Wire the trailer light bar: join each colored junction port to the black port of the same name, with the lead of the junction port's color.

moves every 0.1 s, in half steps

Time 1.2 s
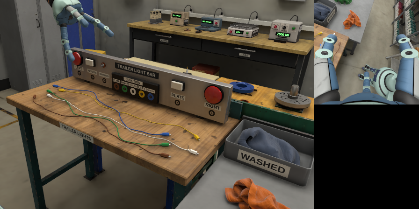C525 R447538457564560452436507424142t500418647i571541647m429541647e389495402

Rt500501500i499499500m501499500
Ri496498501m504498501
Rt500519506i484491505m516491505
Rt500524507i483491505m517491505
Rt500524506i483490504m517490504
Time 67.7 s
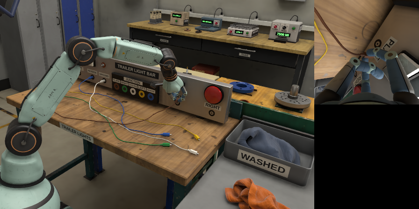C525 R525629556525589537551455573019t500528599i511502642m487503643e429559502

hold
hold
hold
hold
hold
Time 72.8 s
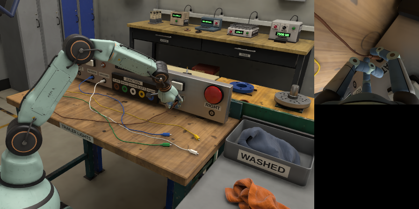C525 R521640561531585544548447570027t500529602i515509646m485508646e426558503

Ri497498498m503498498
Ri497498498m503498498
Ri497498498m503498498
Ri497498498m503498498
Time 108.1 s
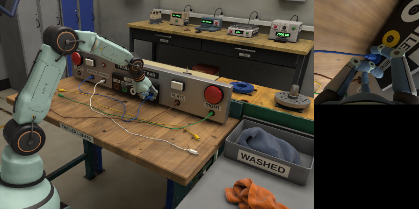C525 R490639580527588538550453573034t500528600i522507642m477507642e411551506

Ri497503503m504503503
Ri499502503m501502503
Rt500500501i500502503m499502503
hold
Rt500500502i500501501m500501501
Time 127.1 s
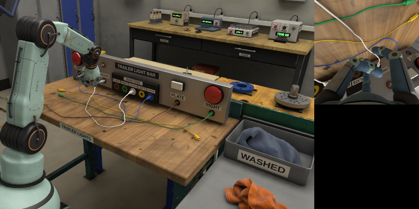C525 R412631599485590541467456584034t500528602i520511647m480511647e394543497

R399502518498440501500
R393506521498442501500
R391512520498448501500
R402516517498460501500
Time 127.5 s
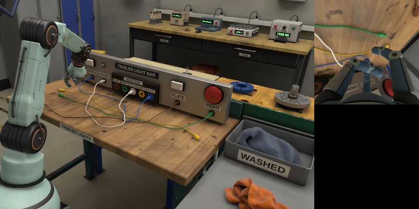C525 R388633602470591530435458563034t500528602i520511647m480511647e393545504

R421520513501472502500
R441518510501482502500
R459514507501488502500
R480508504
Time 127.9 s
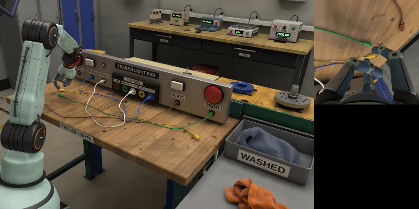C525 R374636604466591525426458552034t500528602i520511647m480511647e392547509

hold
R500500500
hold
hold
R500516500
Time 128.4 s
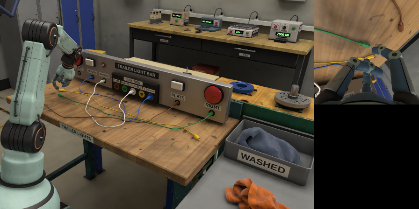C525 R374637605465590525426457552034t500528602i520511647m480511647e392547509

R502532499
R502544499
R500546500
R500538500
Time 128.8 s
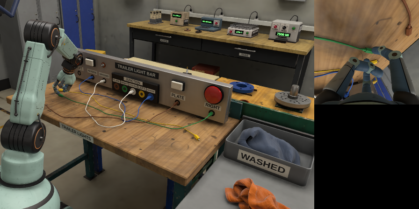C525 R374645605465590525426457552034t500528602i520511647m480511647e392549513

R500522500
hold
R500502500
hold
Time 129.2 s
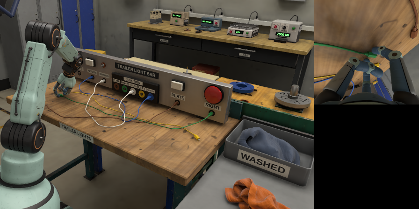C525 R374648605465590525426457552034t500528602i520511647m480511647e392549514

hold
hold
Ri492496500m508495500
Ri486492493m514492493
Ri486492493m514492493
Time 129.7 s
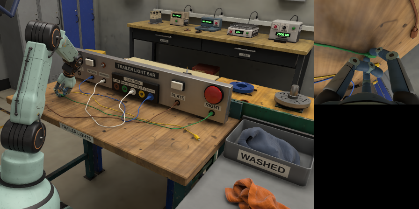C525 R374648605465590525426457552025t500528602i515508646m486508646e392549514

Ri486492492m514492492
Ri486494491m514494491
Ri485496491m515496491
Rm515498491
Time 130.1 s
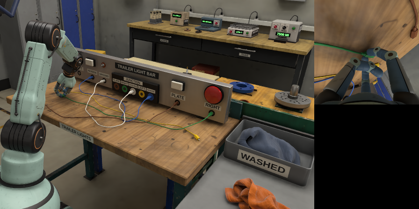C525 R374648605465590525426457552018t500528602i512502642m489502642e392549514

Rt500500498i485499492m515500492
Rt500500497
hold
hold
hold
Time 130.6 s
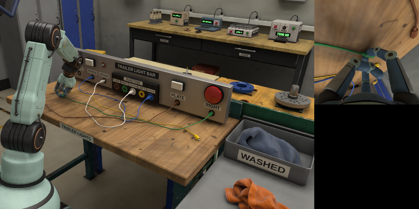C525 R374648605465590525426457552018t500528599i512502642m489502642e392549514

R500482500
R502462499499502498500
R512444497499508498500
R528434494500516500500
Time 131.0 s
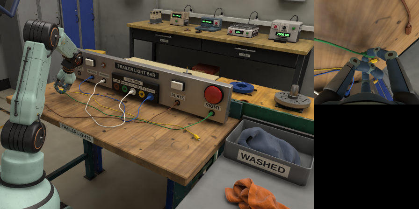C525 R375641604466591525427458554018t500528599i512502642m489502642e392548510

R558448488498532501500
R586470482498550501500
R600484480497558499500
R602488479497558499500
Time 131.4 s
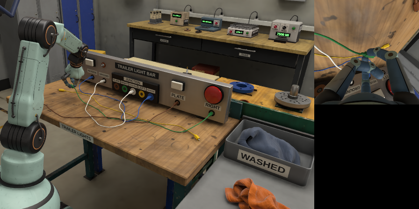C525 R392633601476591534449458575018t500528599i512503642m489502642e393544501

R602490479499558498500
R600490480498558496500
R602490479497560497500
R601492482497558499500
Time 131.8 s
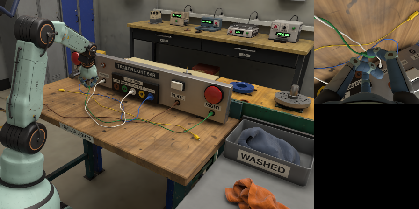C525 R412631597491591540481459589018t500528599i512503642m489502642e393543495

R601492482497558499500
R601490482497560499500
R599490483497558499500
R597492488497556499500
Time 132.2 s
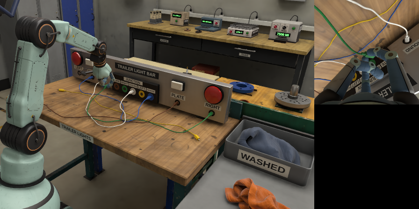C525 R437628593510592538526461588018t500528599i512503642m489502642e394543496

R583494505499548498500
R566498521499538498500
R545500528499526498500
R527500527499516498500
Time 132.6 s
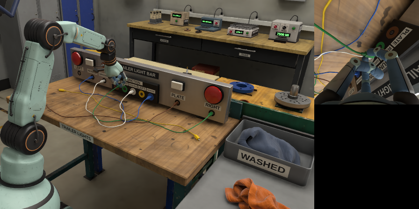C525 R451627595520592533549461578018t500528599i512503642m489502642e398546503

R512500517
hold
hold
hold
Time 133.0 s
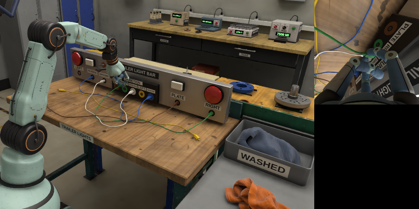C525 R454627598522592532553461576018t500528599i512503642m489502642e399547505

hold
hold
hold
R496512506
R493526514500502500500
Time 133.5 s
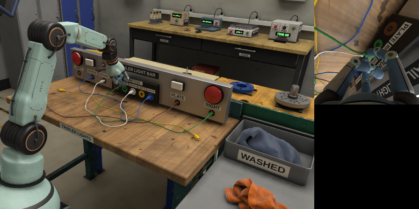C525 R453628598522592532553461576018t500528599i512503642m489502642e399547505

R491536519
R490538522
R490530517
R494520511498500501500
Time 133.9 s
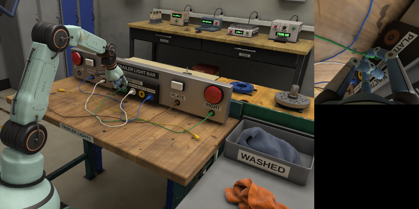C525 R451636602522592532553461575018t500528599i512503642m489502642e401549510

R501508506
R502502505
R502500504
R502500505
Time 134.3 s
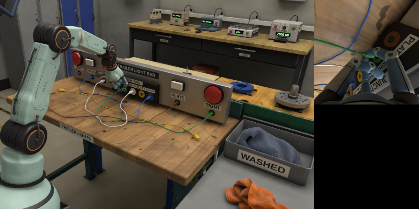C525 R452637604522593531553462576018t500528599i512503642m489502642e401550511

R505500507
R505500507502500499500
R505500507505500498500
R506500508508500494500
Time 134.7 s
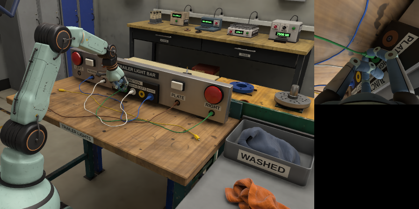C525 R453637605523592533553460575018t500528599i512502642m489502642e402551512

R508500508508500494500
R506500508507500495500
R505500507
hold
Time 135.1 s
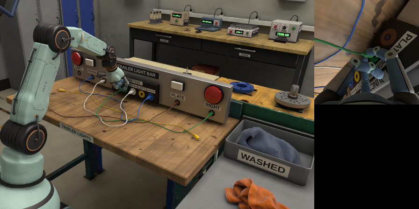C525 R453637606526590536552456573018t500528599i512500641m489500641e401550511

hold
hold
Ri507504499m493504499
hold
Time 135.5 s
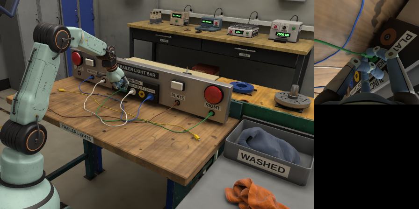C525 R454637606526590536552455573019t500528599i512500641m488500641e401550511

hold
Rt500500501i508506501m491506502
Rt500500502i504506504m495507505
Ri499505504m500505504
